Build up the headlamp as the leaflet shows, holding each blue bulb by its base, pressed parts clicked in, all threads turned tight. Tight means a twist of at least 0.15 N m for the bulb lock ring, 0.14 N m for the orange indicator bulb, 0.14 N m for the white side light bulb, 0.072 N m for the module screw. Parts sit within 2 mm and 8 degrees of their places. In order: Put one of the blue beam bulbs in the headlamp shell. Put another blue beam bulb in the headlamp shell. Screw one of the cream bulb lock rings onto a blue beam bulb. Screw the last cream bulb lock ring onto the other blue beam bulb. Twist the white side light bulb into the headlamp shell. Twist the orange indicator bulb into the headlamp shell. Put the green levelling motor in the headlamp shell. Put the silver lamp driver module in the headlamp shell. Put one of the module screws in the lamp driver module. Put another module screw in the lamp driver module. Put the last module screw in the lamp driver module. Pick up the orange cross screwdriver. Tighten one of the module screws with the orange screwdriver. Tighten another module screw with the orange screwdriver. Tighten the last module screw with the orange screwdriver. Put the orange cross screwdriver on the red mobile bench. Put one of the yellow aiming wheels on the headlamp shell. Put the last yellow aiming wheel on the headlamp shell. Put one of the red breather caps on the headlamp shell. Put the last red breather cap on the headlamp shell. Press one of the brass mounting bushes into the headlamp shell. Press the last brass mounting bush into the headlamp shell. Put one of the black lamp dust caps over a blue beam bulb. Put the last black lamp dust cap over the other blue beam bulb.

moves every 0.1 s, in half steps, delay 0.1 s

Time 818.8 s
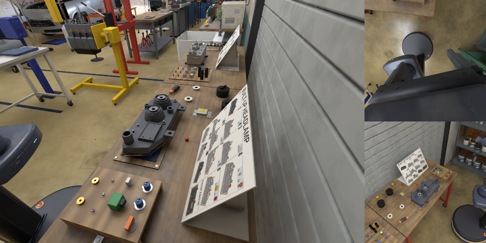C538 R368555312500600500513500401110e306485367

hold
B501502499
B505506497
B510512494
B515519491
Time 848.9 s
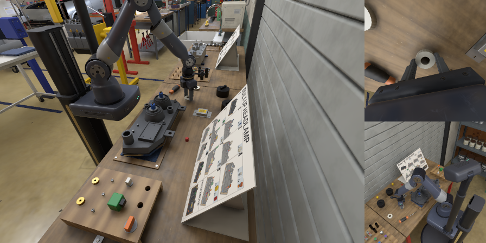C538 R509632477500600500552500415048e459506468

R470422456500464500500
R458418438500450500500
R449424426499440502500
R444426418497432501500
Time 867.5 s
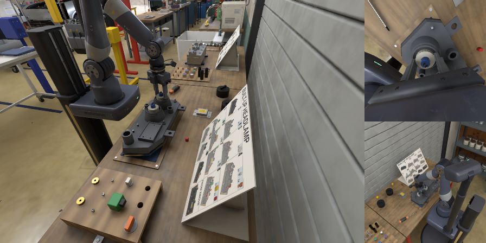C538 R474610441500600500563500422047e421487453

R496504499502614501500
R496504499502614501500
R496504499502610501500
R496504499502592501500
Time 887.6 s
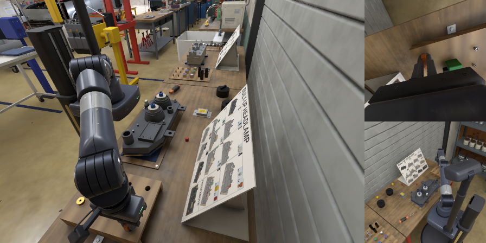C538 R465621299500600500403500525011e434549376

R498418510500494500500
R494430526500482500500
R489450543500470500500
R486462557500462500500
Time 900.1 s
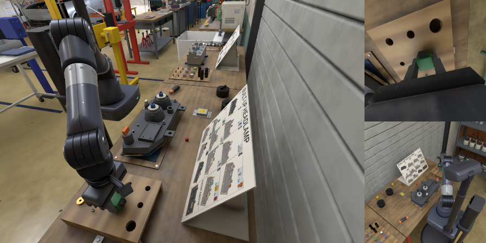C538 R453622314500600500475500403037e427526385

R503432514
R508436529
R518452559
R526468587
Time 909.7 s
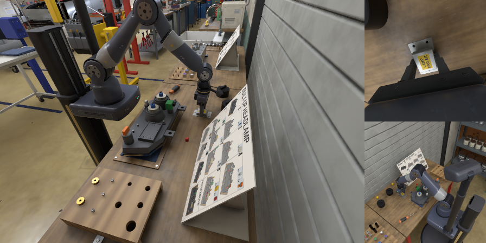C538 R528638442500600500473500404047e471518449

hold
hold
hold
R497474497500502500500
R495448491500504500500
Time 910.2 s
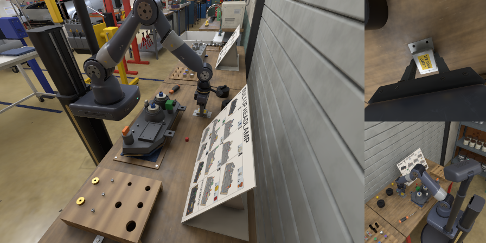C538 R528636442499600500472500404047e470517449

R486434475500514500500
R474430456500526500500
R464432434500538500500
R454434415500548500500
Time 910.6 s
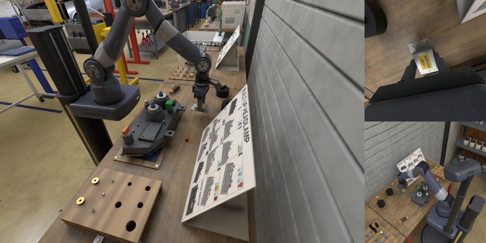C538 R523622433500600500454500411047e461508445

R445440412500552500500
R436442411500556500500
R429446412500560500500
R423452418499560502500
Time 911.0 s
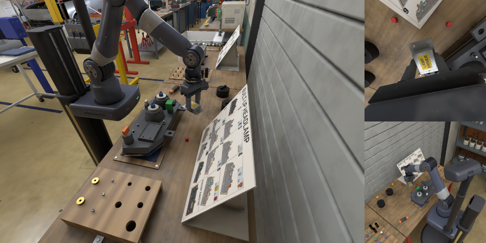C538 R510609413500600501422501438047e447500438

R414460423499560502500
R406468429500562500500
R399476434500562500500
R395482439499564502500
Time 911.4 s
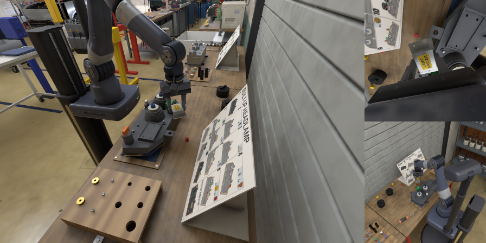C538 R490602397501600501402501481047e433493435

R400492448499558502500
R409502458499550502500
R432518471499538502500
R455534482499524502500
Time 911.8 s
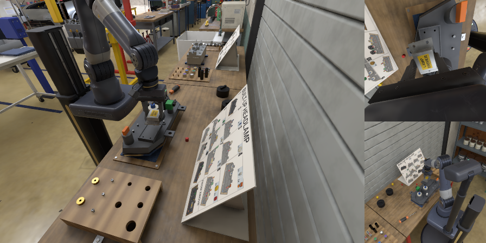C538 R470603388501600501402500519047e424491433

R478542491499512502500
R493538497
R498526499
R498512499
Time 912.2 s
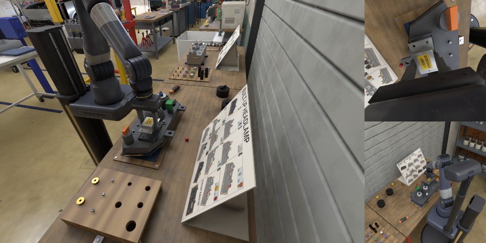C538 R468611387500600501403499525047e427493429

hold
hold
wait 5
R499510502
R497522501498502499500
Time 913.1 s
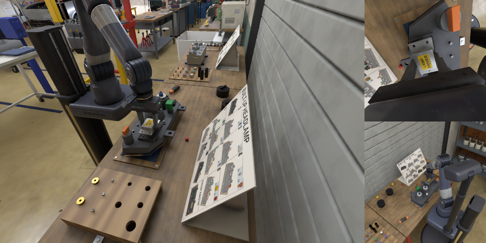C538 R467612387500600500403500524047e428493429

R497524501
R497518501
R499514502
R500512500
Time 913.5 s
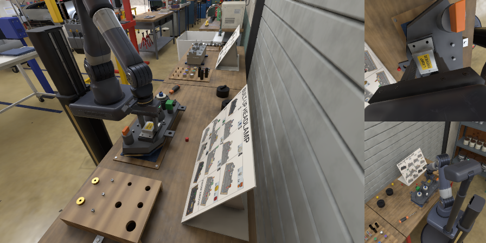C538 R467617387500600500403500525047e429495427

R500508500
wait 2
R500500500
R500500500500500500510
hold
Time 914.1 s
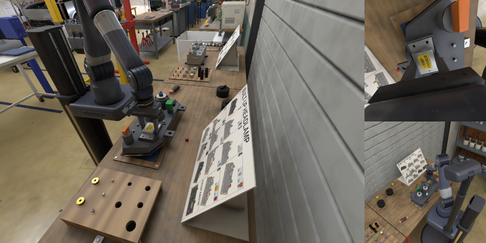C538 R467618387500600500403500525047e430495426

hold
hold
hold
hold
R497474501
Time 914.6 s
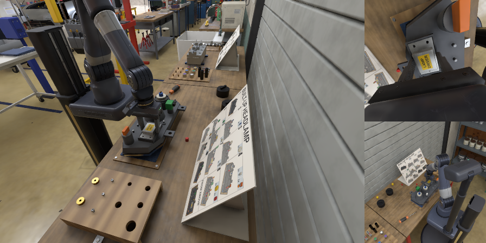C538 R467618387500600500403500525057e430495426

R497450497
R492444486
R486452471500500500494
R476472446
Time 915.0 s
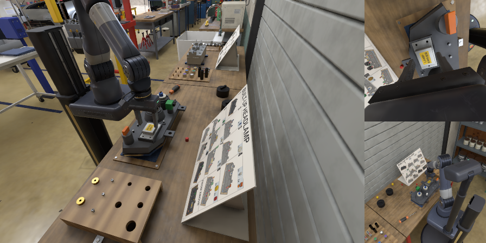C538 R466607383500600500403500525054e424492430

R467490420500500500492
R461500403
R455502390500500500494
R452504387
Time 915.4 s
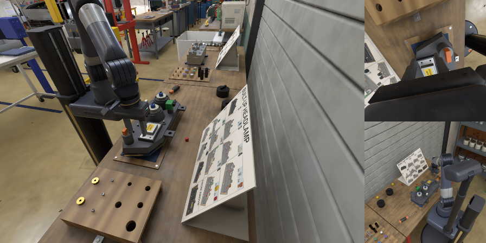C538 R458606363501600500403500525040e423496420

R452504387500500500494
R452502387
R452502387497500501495
R452502387
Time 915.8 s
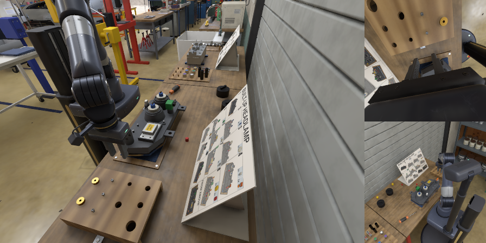C538 R448607338501600501403500525029e421504404

R454504387498500499495
R457504395
R461506407
R471520433
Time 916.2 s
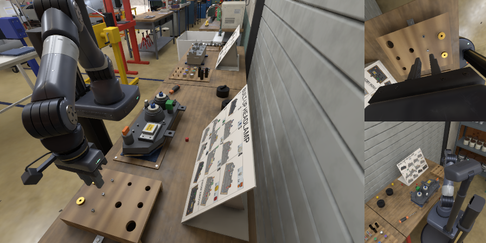C538 R438608314501600501403501525024e418517390

R482536459
R491542479
R498538495499500502497
R500524500499500502497
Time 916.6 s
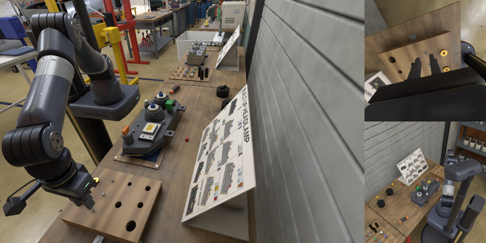C538 R436616308500600500403500525021e418525384

R501512503
R499502502
hold
hold
R501498503
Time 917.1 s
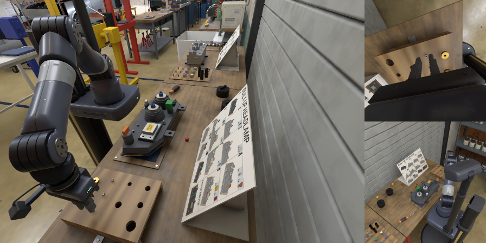C538 R436618308500600500403500525021e418525383

hold
hold
R500498504
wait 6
R499516502
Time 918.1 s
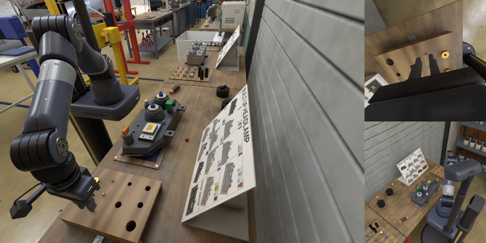C538 R436618308500600500403500525021e418525383

R499532504
R499534504
R499528504498498499479
R499518502
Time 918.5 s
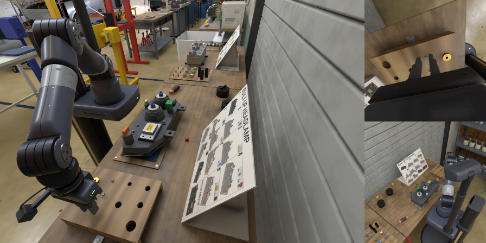C538 R436624309500600500403500525021e418528382

R499504502500500500500
hold
hold
hold
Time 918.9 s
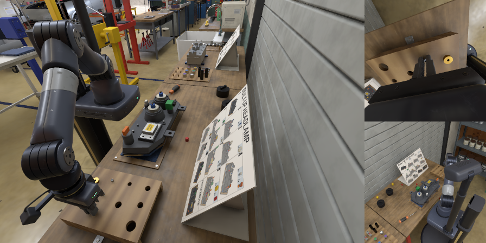C538 R436626309500600500403500525008e418528381

R500474504
R503450510
R508446524
R517452545
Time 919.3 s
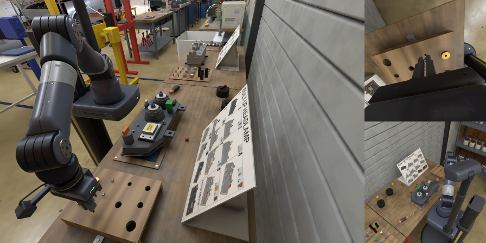C538 R436618311500600500403500525008e418523385

R528460576
R535470597
R539472608
R540472610
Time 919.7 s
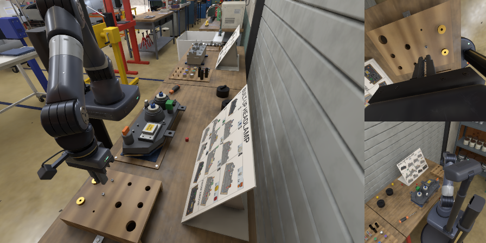C538 R444611331500600499403500525008e420508399

R542474613
R541474615
R540472612
R542472613
